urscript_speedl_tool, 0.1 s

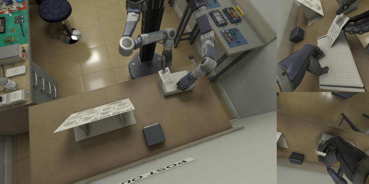R 204 839 482, -8 20 -98, 13 97 19, 18, tips 15 30 124, 21 64 125, 4 63 124, -13 63 121, -27 66 109. L 346 894 405, 11 98 13, 82 -17 54, 40, tips 15 -19 124, 21 -74 125, 4 -74 125, -13 -75 122, -27 -78 109. Base. Camera 983, 3 94 35, 100 -3 0

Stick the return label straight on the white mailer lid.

speedl(in_tool([0.215, -0.077, 0.089, 0.00, 0.00, 0.00]), a=5) # right
rq_move(208) # right
set_thumb([0.000, 0.000, 0.000]) # right
set_index([0.000, 0.000, 0.000]) # right
set_middle([0.000, 0.004, 0.010]) # right
set_ring([0.000, 0.000, 0.000]) # right
set_little([0.000, 0.000, 0.000]) # right
speedl(in_tool([0.000, 0.000, 0.000, 0.00, 0.00, 0.00]), a=5) # left
rq_move(144) # left
set_thumb([0.000, 0.000, 0.000]) # left
set_index([0.000, 0.000, 0.000]) # left
set_middle([0.000, 0.000, 0.000]) # left
set_ring([0.000, 0.000, 0.000]) # left
set_little([0.000, 0.000, 0.000]) # left
set_base([0.000, 0.000, 0.00])
